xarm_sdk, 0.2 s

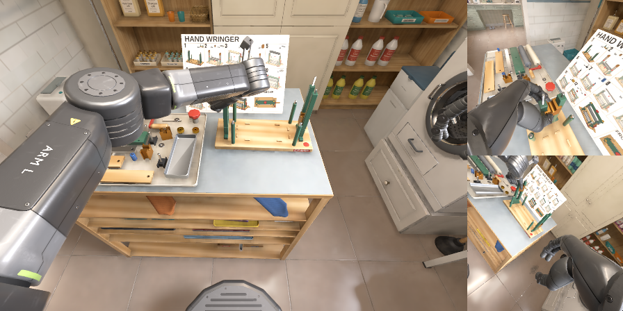R 328 -397 1161, 0 0 -100, 94 34 0, 32, tips 15 23 124, 23 70 125, 6 71 126, -10 40 66, -22 39 60. L 656 26 1017, 57 -16 -80, -12 -99 10, 19, tips 15 -30 124, 24 -65 125, 6 -65 125, -10 -43 56, -22 -42 51. Base. Head 0 50. Camera 73 -4 1437, 63 0 -77, 0 -100 0
right.set_servo_cartesian([327.7, -397.1, 1161.2, 179.9, -0.1, 109.8])
right.set_gripper_position(287)
right.move_thumb(15.2, 22.9, 124.1)
right.move_index(23.2, 70.0, 125.5)
right.move_middle(6.4, 70.5, 125.5)
right.move_ring(-10.2, 40.0, 65.6)
right.move_little(-21.6, 39.1, 59.6)
left.set_servo_cartesian([656.1, 25.5, 1016.8, 172.6, -35.9, -2.7])
left.set_gripper_position(171)
left.move_thumb(15.1, -30.3, 124.0)
left.move_index(23.6, -64.7, 125.0)
left.move_middle(6.1, -64.7, 124.7)
left.move_ring(-10.2, -42.6, 55.8)
left.move_little(-22.0, -41.7, 50.9)
base.move(0.0, 0.0, 0.0)
head.move(0.0, 50.0)

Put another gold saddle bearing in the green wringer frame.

right.set_servo_cartesian([327.8, -397.2, 1161.0, 179.9, 0.0, 109.8])
right.set_gripper_position(288)
right.move_thumb(15.3, 22.9, 124.2)
right.move_middle(6.5, 70.5, 125.6)
right.move_ring(-10.3, 39.9, 65.1)
right.move_little(-21.3, 39.1, 59.8)
left.set_servo_cartesian([656.2, 25.5, 992.6, 172.5, -35.9, -2.6])
left.set_gripper_position(41)
left.move_thumb(18.0, -56.3, 114.1)
left.move_index(22.0, -51.6, 120.7)
left.move_middle(5.7, -51.8, 119.0)
left.move_ring(-10.3, -42.8, 55.5)
left.move_little(-21.4, -41.3, 51.2)
